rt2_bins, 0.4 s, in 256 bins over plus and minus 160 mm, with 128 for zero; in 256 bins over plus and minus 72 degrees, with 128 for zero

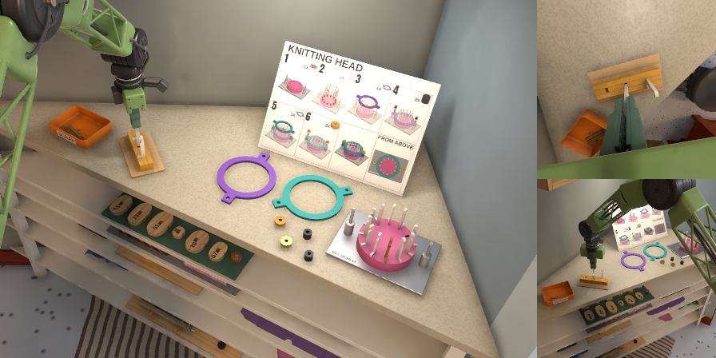R 926 -190 99, 0 0 -100, -94 -34 0, 4. Camera -193 -433 1004, 71 -7 -70, -5 -100 5

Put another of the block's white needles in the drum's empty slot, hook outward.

0 128 128 168 128 128 128 255
